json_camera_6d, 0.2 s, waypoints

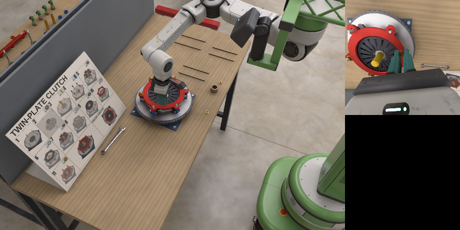R -40 -63 1461, 0 62 78, -23 76 -60, 12. Base. Camera 1250, 0 -62 -79
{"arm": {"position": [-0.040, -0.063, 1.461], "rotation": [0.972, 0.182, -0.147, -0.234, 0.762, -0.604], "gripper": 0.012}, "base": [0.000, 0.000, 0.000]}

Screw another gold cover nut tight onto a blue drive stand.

{"arm": {"position": [-0.071, -0.063, 1.461], "rotation": [0.999, -0.036, 0.036, 0.051, 0.782, -0.621], "gripper": 0.000}, "base": [0.000, 0.000, 0.000]}
